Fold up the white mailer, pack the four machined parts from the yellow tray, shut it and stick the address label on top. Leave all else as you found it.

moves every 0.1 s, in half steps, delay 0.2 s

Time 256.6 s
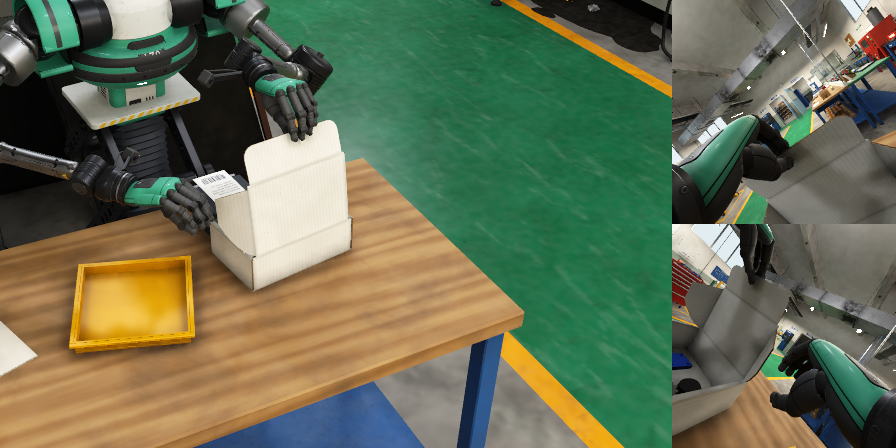C536 R442747588566572478568430476033t515523625i521571625m504571625r488572621l472574609e317724637 L486713616541572443459570559000t515460625i521447625m505447626r487446622l472445610e490735727

L495524509472498483500
L497528508472498485500t502476490r502508496
L497530506475500486500
L499532506479500488500
L499532506479500490500
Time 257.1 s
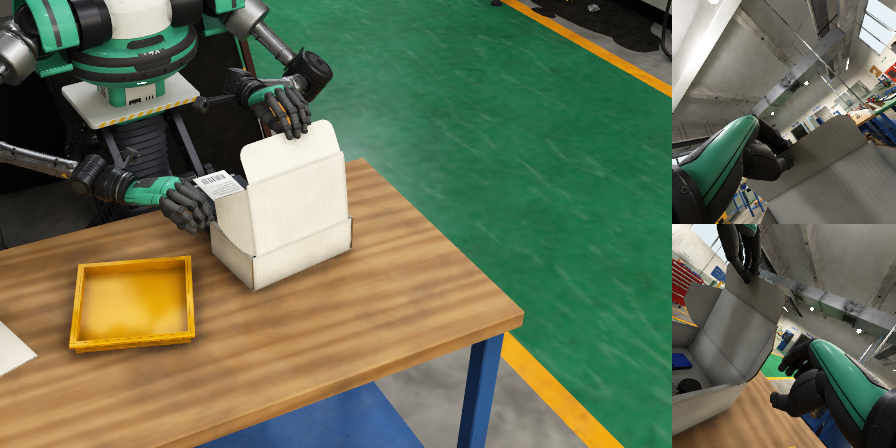C536 R441746588566572478568430476033t515523625i521571625m504571625r488572621l472574609e317724637 L484716619552547428474588539000t515460624i521446625m505447626r487445622l472444610e490743735

L497532506479498490500
L497540506481498490500e491518513
L498546504481500490500
L500552500485500491500
L504550496491500495500
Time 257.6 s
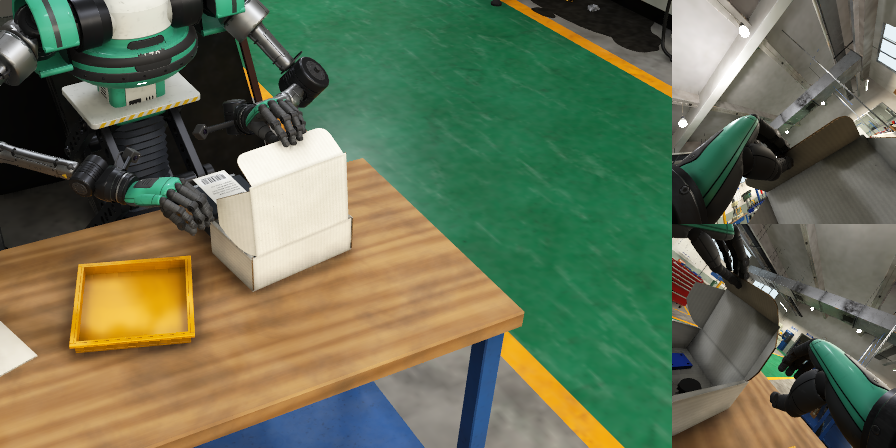C536 R442747588566572478568430476033t515523625i521571625m504571625r488572621l472574609e317724637 L482722621557526422485597522000t515460625i520447625m505447626r488447621l472446609e488748741

L505544493
L505524493500500502500r500504498
L502490498509500507500
L502462500518500514500
L506448495524500520500e513480489
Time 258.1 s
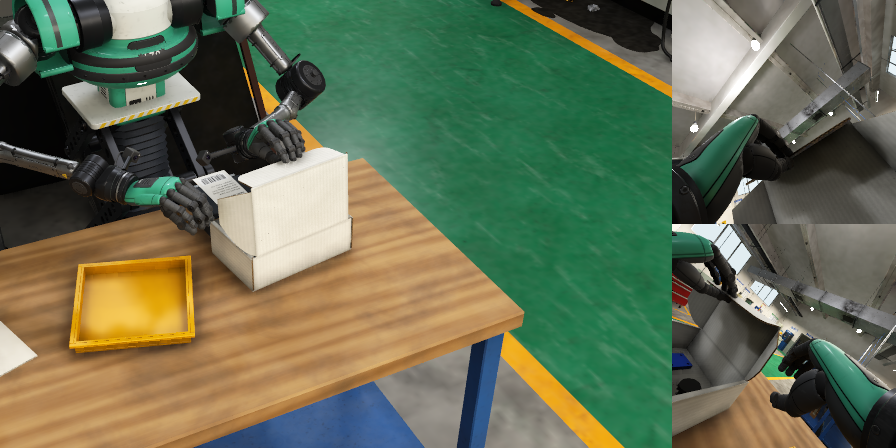C536 R442746588566572478568430476033t515523625i521571625m504571625r488572621l472574609e317724637 L482731621557516420491599514000t515461625i520447625m505446625r488448621l472448609e486751742

L507450493524500518500
L504470496515500511500
hold
hold
L500498502i500508497l501501500
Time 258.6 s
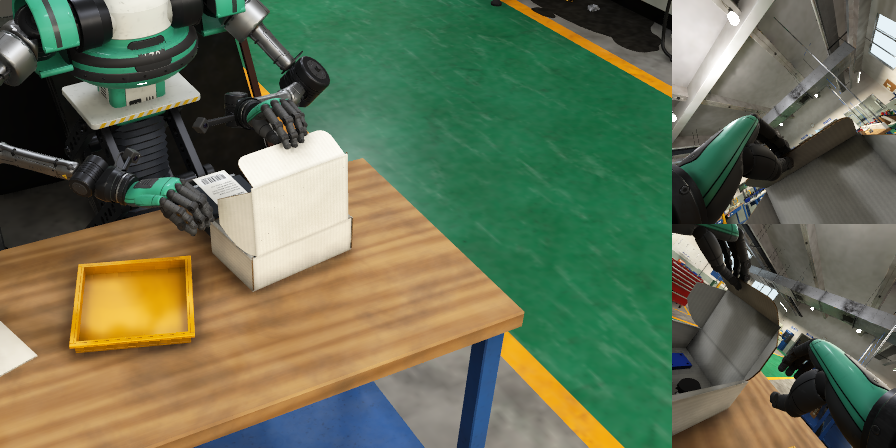C536 R442747588566572478568430476033t515523625i521571625m504571625r488572621l472574609e317724637 L483721620554536424479593530000t515460625i520448624m505448625r487448621l472448609e488747739

Rt500496500i500504500m500503500r500503500l500503500 Lt501484494i500505498m500506497r501503499
Rt500491500i500509500m500509500r500509500l500508500 Lt500496499i500501500m500501500r500501500l500501500
Rt500488500i500512500m500511500r500511500l500511500 Lt500501500i499499500m500499500r500499500l500499500
Lt500501500i500499500m500499500r500499500l499498500
Lt500501499i500498499m500498499r500498499l500498499
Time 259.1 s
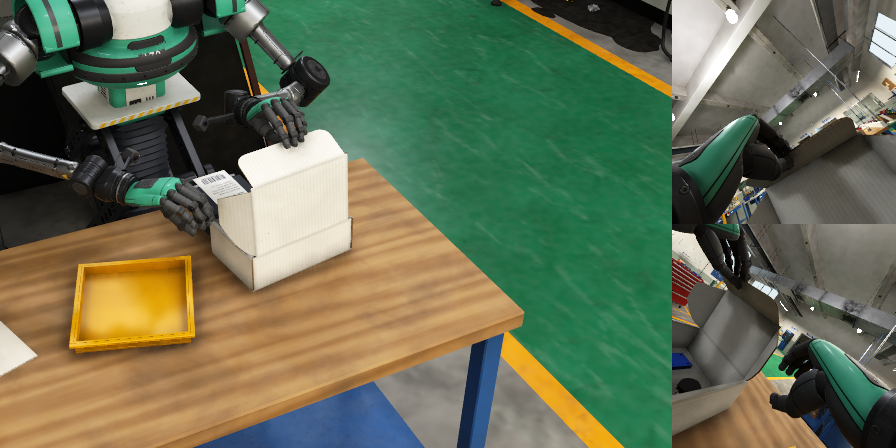C536 R442747588566572478568430476036t515521625i521572625m504573625r488573621l472575609e317724637 L483721620554537424479593531000t515461625i521447625m505448625r487447621l473447609e488747739

Lt500502500i500498500m500497500r500497500l500497500
Lt500507500i500492500m500493500r500493500l500494500
Lt500512500i500487501m500488500r500490500l500486500
Lt500515500i500483501m499485500r500485500l499486500
Lt500517499i500481500m499484500r500483501l500483501
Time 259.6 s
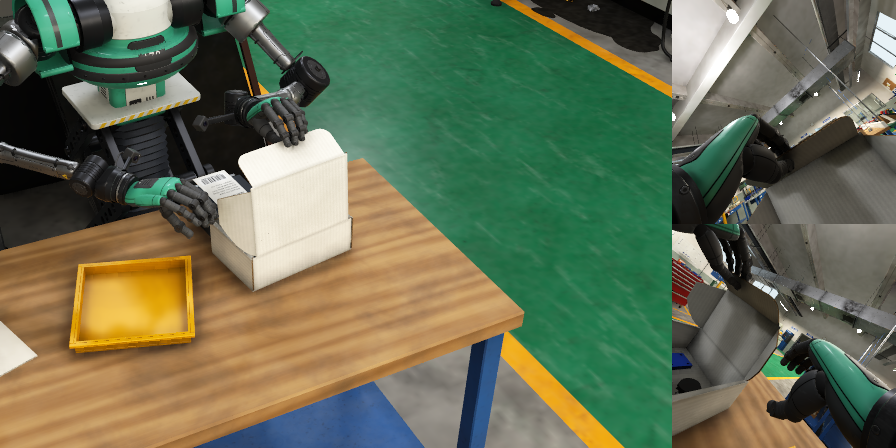C536 R442747588566572478568430476057t515511625i521583625m504583625r487583621l472585609e317724637 L483721620554537424478593530006t515464625i520443625m505443625r487443621l473443609e488747739

Lt500516499i500482500m499483500r501481501l500483500
Li500490500l501488500
Ll500492499
Ll500496500
hold
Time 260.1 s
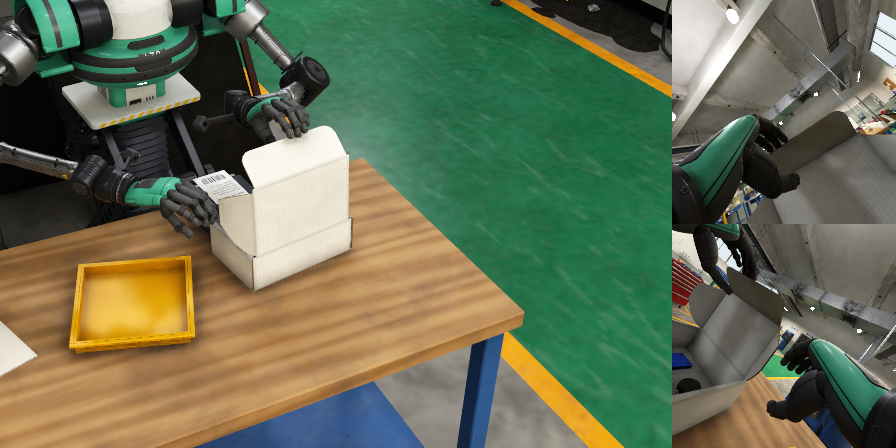C536 R442747588566572478568430476057t515511625i521583625m504583625r487583621l472585609e317724637 L483721620554537424478593530053t515487624i521417625m504419625r488419622l473419609e488747739

hold
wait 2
L499494510502500502500
L496482543506504503500
L499474568515508505500
L515480567523514508500
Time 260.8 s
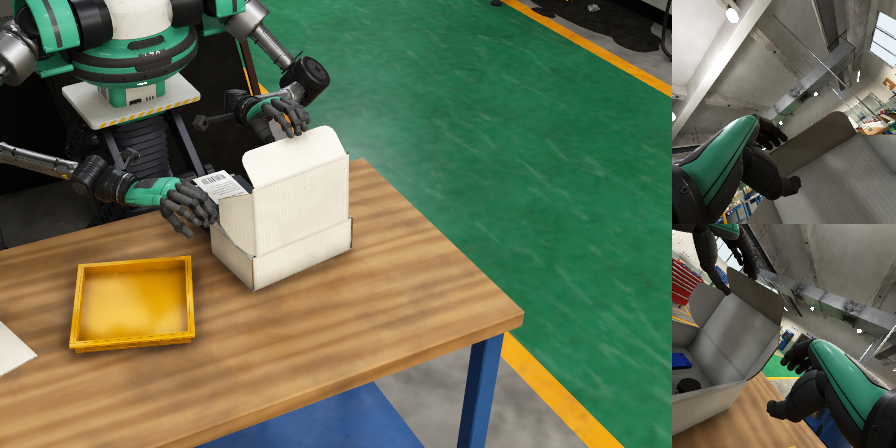C536 R442747588566572478568430476057t515511625i521583625m504583625r487583621l472585609e317724637 L483721621554538425478593531057t515489624i521417626m504417625r488416622l473415609e488747740

L529488551527516511500e550450559
L536492537529518513500
R498494504501500506500 L537494530531518513500
R494474521506500518500 L537496530531518513500
R489454533511502529500 L537496532529518513500
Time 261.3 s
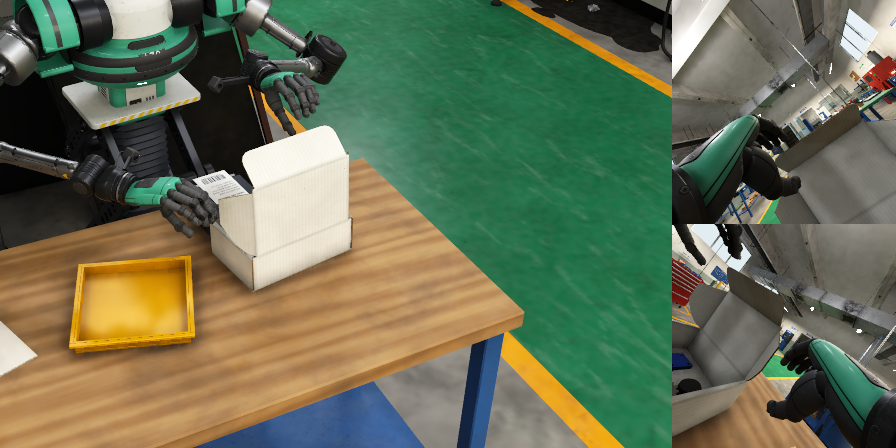C536 R442747588566572478568430476057t515511625i521583625m504583625r487583621l472585609e317724637 L487717636541557429476582552057t515489624i521417626m504417625r488416622l473415609e499738755

R486446540513504533500 L537496532530518515500
R486446540512504535500 L539496530532518515500
R488448539512504535500 L541496524530520515500
R488448539514502535500 L544498518528520515500
R488450537514502535500 L547500509528522515500
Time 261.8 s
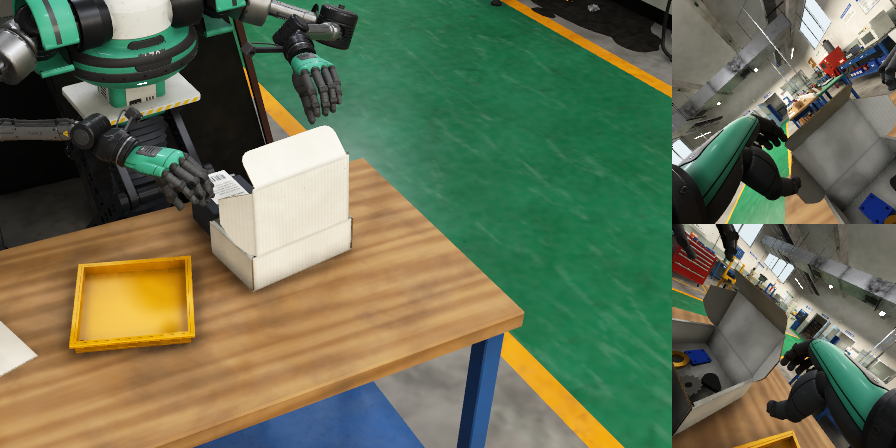C536 R439738596549586483580448470057t515511625i521583625m504583625r487583621l472585609e316719635 L496717644524577441477563574057t515489624i521417626m504417625r488416622l473415609e507722767

R491450531513500533500 L550502497526524516500
R505454510517496528500 L552504481522526516500
R519462484518492520500 L557508464520526518500
R530478457517488506500 L562510454518528518500
R536494440513488493500 L559516448514528519500
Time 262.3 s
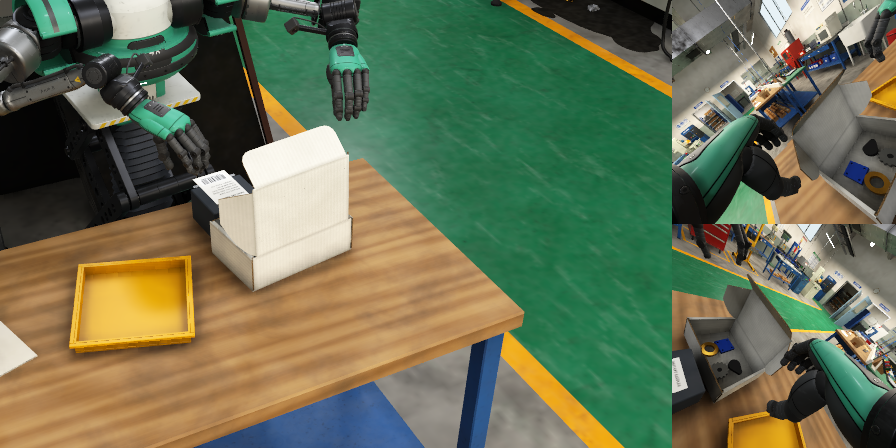C536 R435724605520598493591479464057t515511625i521583625m504583625r488583621l472585609e327712630 L508717647502592460487540591057t515489624i521417626m504417625r488416622l473415609e508715765

R536502434511488487500 L553530450514526517500
R536502436511488487500 L544550457511522513500
R538506436511490487500 L520576474507514507500
R538516440509490487500 L499588492
R532536457505492489500 L496558502
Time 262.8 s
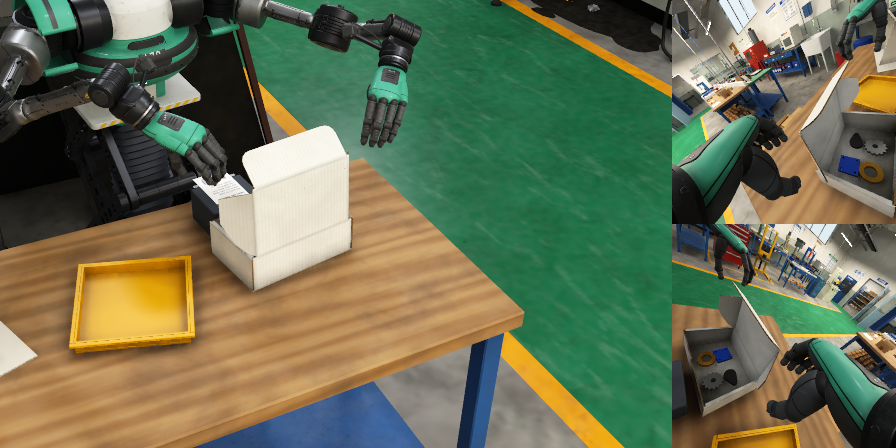C536 R445721591521597511595483473057t515511625i521583625m504583625r488583621l472585609e344711627 L523724634476595478508524597057t515489624i521417626m504417625r488416622l473415609e504713738

R522556478503496494500 L498518502
R512570495502498496500 L500500502500500500500
R504566504 L498498500
R500540504
R500512502
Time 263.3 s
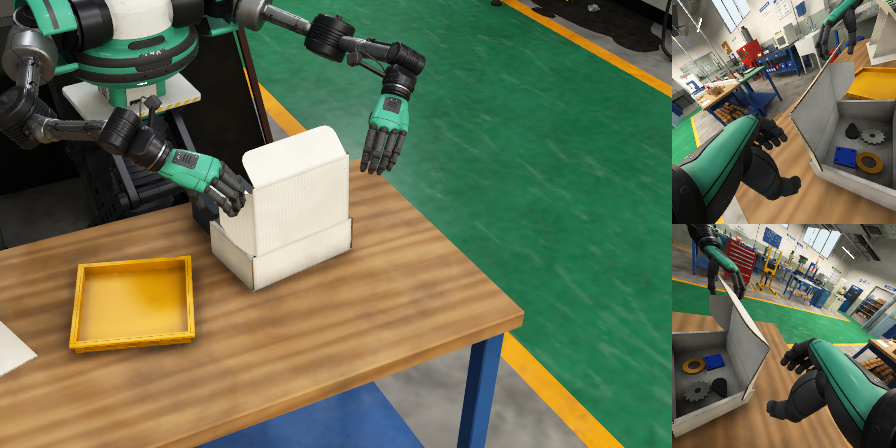C536 R452730582527595518595477478057t515511625i521583625m504583625r488583621l472585609e356715629 L522737633474595480510523597057t515489624i521417626m504417625r488416622l473415609e503718737

hold
hold
R515498507 L485500489500498500500e502494502
R527500511500498500500 L468500479500496500500e500498500
R534502517502496500500 L461504476500496502500
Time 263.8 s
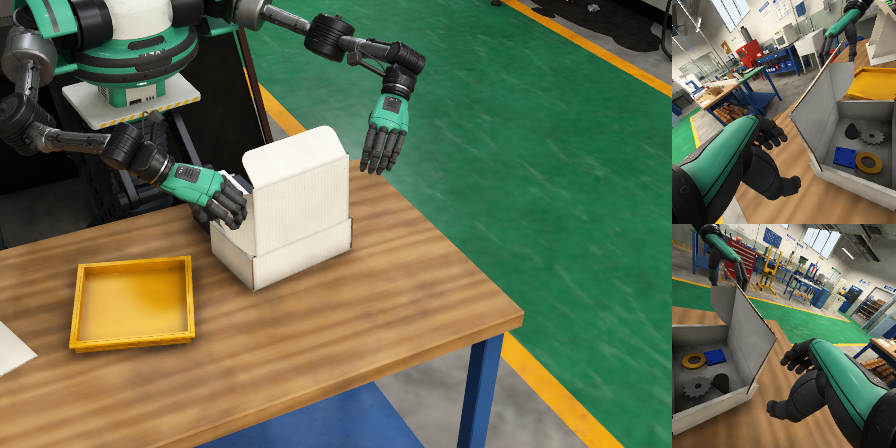C536 R453738582527594518595477478057t515511625i521583625m504583625r488583621l472585609e355718629 L522736633474595480510523597057t515489624i521417626m504417625r488416622l473415609e503718737

R534504519 L463510476
R532506521 L463512476500498500500
R528508523 L462508478500500498500
R527508525498500500500 L458504480498500498500
R525508528 L458504484496500496500t501500501
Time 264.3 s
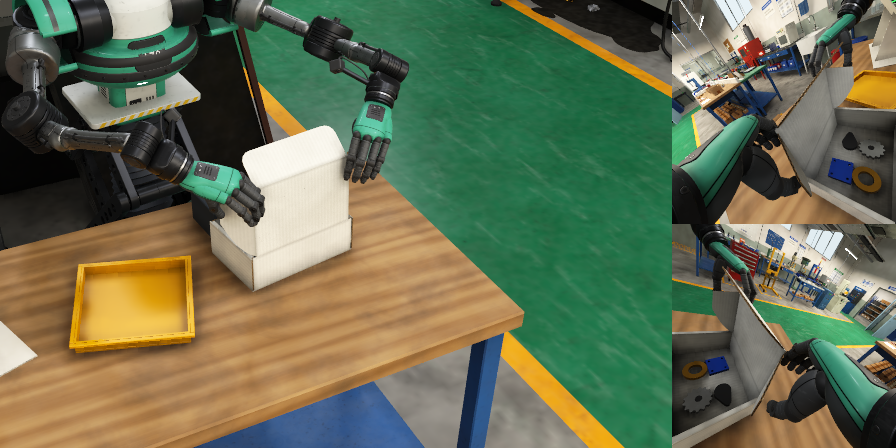C536 R461739587527594519595477480057t515511625i521583625m504583625r488583621l472585609e361718630 L513738626474594479507523597057t515489624i521417626m504417625r488416622l473415609e502719736

R525504530498500498500 L466506499491500495500
R521504530496500496500e496506498 L475510515489500491500i501500500
R509504529491500493500t501502499e476510496 L480510522487500491500t502497500
R493508527489500491500t502504499 L480512524487500491500t502496500i501502500m500501500r500505500l500504500
R484510524489500491500 L478516524485500491500t502491500i500506500m500503500r500506500l500506500
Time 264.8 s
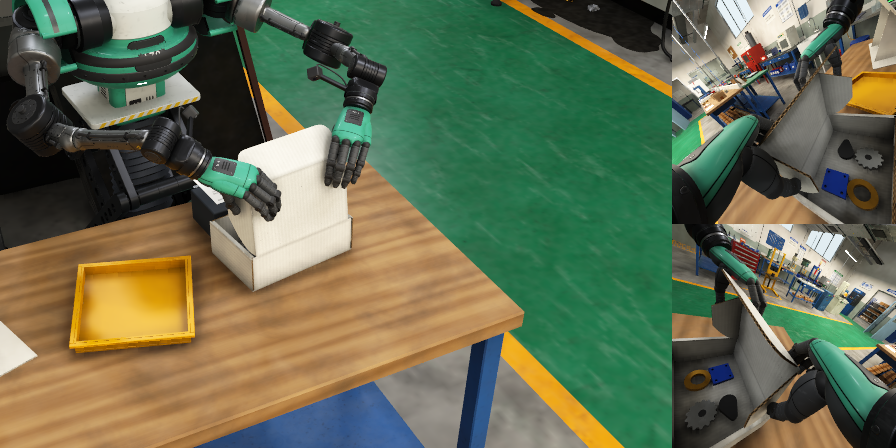C536 R468741594528595517595476480060t514508625i521583625m504583625r488583621l472585609e362720631 L504740624479594474508528596059t514491625i520416626m504417625r488416622l473415609e502723739

R482510524489500489500t503505500 L478520524485502489500t502486499i500510500m500504500
R484512526487500489500 L480522522487502489500t501489499i500508499l500502500
R484516526485500489500 L482522520489500489500t500495499r500502500l500502500
R484518522487500489500 L486524520489500491500t500501500i501505500
R484518520489500489500t503504501 L488526519489502491500t500502500i501504500
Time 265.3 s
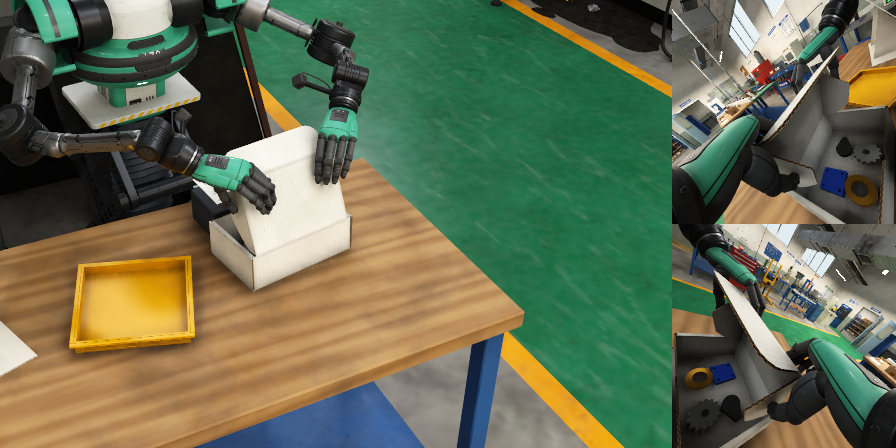C536 R465744600536593506592465484058t514510624i521583625m504583625r488583621l472585609e350725631 L500744630488591462512540591049t515483624i520417625m504421625r488422622l473420609e504728752

R486520520487500491500 L490526517489502491500t501502500i501503500m500499500
R488520517487500491500t504504501 L489522513489500491500t501502500i501503500e501504528
R490520517489500491500 L493514509i500502500
R491520513491500491500 Lt502501500
R495512509t503501500 L500504500i500501500
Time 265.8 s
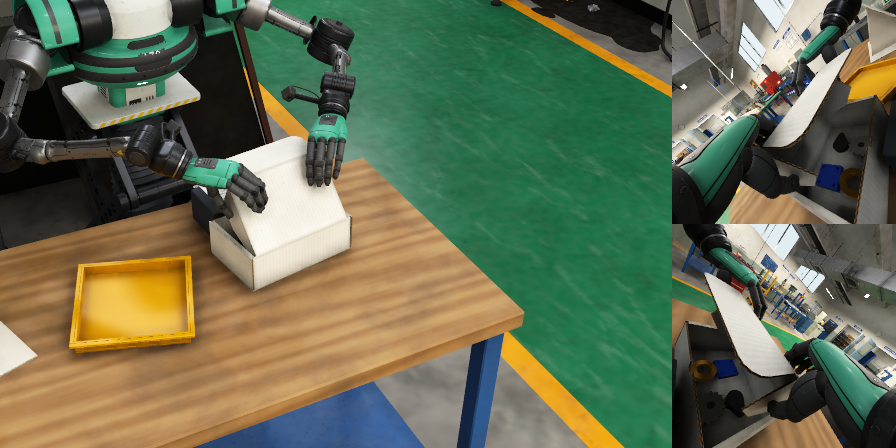C536 R461749605545589494589455489056t514512625i521583625m504583625r488583621l472585609e339731633 L497749634496587451515549586052t513487624i521418625m504421625r488423622l473422609e504730761

Lm500499500
R502500500500500500500 Lt502500500
Rt502500499
hold
hold
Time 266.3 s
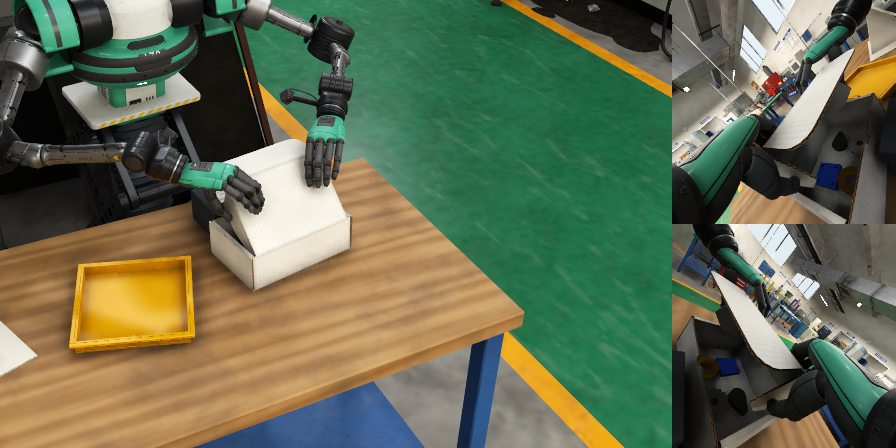C536 R460751606548587491587451491055t516512625i521583625m504583625r488583621l472585609e336733634 L496750634496587451516549586055t514489624i521417625m504420625r488423622l473422609e504730762

Rt501500500
L500500500
R498496500500502502500 L502502498
R483480492505506508500 L506508495498500498500
R470464485510510515500 L511514491
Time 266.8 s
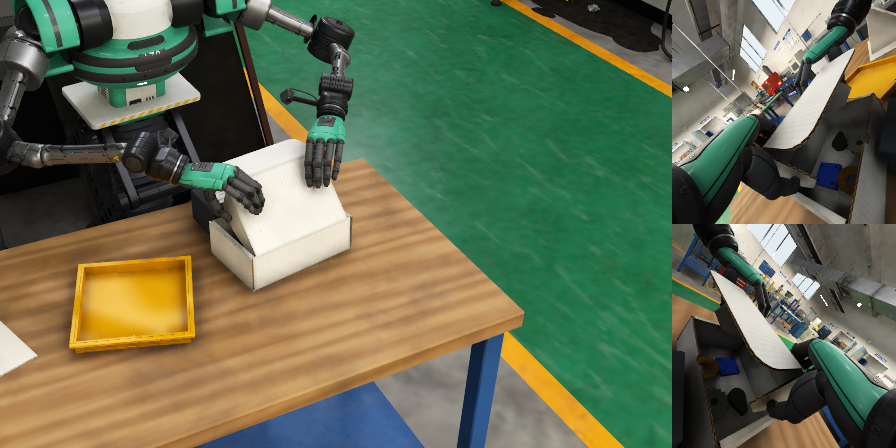C536 R460751606548587491587451491057t516511624i521583625m504583625r488583621l472585609e336733634 L497750634496587451516549586056t514489624i521417625m504419625r488423622l473422609e504730762

R473460487514514521500 L515520488498500496500
R483466496517516524500t499500500 L517520486496500496500
R492470503519516526500 L515520486496498496500
R494470505519516526500 L515518488
R494470505517518526500 L509516493498500498500
